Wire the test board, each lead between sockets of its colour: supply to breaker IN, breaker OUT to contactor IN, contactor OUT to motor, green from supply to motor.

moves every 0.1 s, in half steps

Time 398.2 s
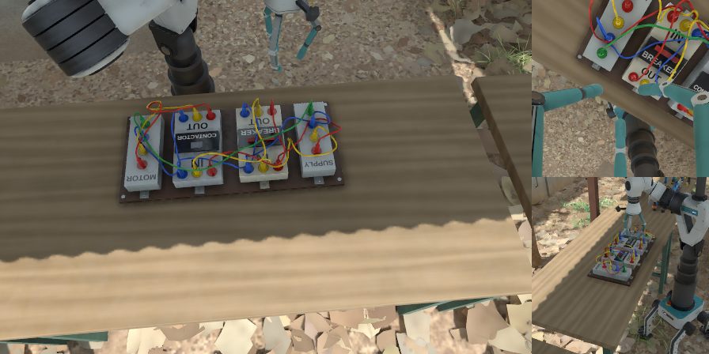C564 R502661409502600500400502491054t500467700i529517699m471517700e434586350

R395436524e423484494
R415450520
R445468514
R469482510
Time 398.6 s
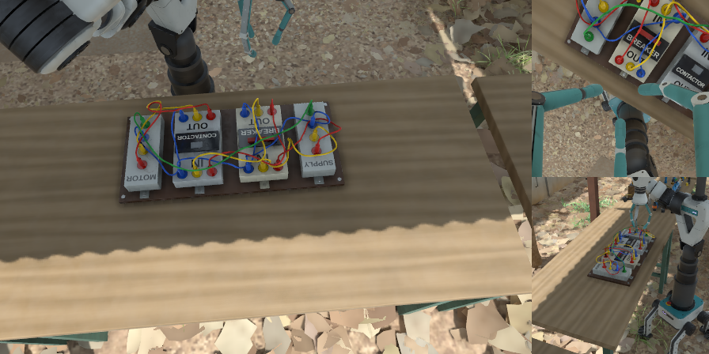C564 R491654412502600500400502491054t500467700i529517699m471517700e424584349

hold
hold
hold
hold
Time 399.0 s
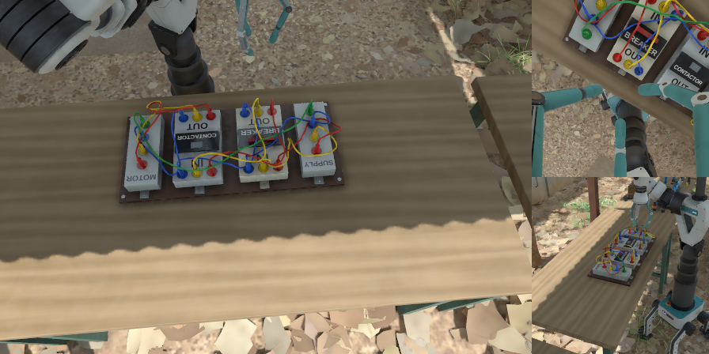C564 R489653412501600500400501491054t500467700i529517699m471517700e423583349

hold
hold
hold
hold
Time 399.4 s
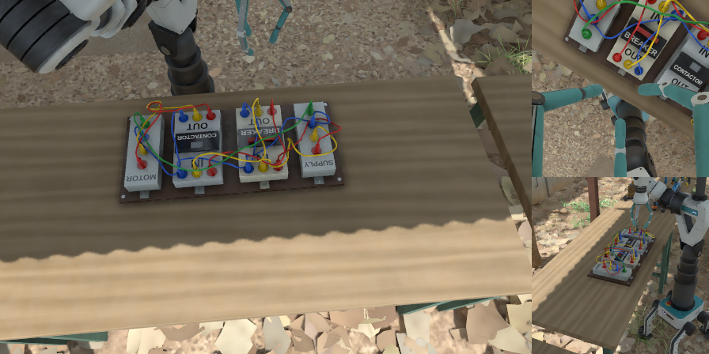C564 R489653412501600500400501491054t500467700i529517699m471517700e423583349

hold
hold
hold
hold
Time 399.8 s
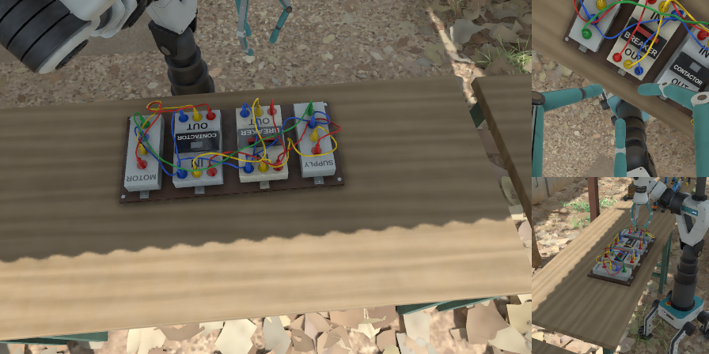C564 R489653412501600500400501491054t500467700i529517699m471517700e423583349

done
